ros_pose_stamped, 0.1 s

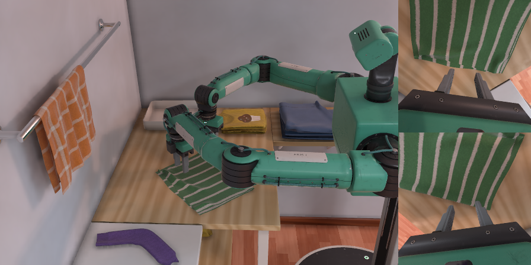R 604 -198 896, 0 0 -100, 92 -40 0, 46. L 693 -38 899, 0 0 -100, -64 77 0, 45. Base. Camera 458 1233 1807, 11 -85 -51, -99 -9 -6
right_pose: {position: {x: 0.6037, y: -0.1977, z: 0.8964}, orientation: {x: 0.836, y: 0.549, z: 0.000, w: 0.002}}
right_gripper: {position: 0.0461}
left_pose: {position: {x: 0.6927, y: -0.0379, z: 0.8986}, orientation: {x: -0.340, y: 0.940, z: 0.001, w: 0.001}}
left_gripper: {position: 0.0453}
base: {forward: 0.0000, left: 0.0000, turn_left: 0.000}

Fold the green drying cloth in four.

right_pose: {position: {x: 0.5844, y: -0.1882, z: 0.8973}, orientation: {x: 0.876, y: 0.482, z: -0.001, w: 0.001}}
left_pose: {position: {x: 0.6957, y: -0.0402, z: 0.8995}, orientation: {x: -0.341, y: 0.940, z: 0.000, w: 0.001}}
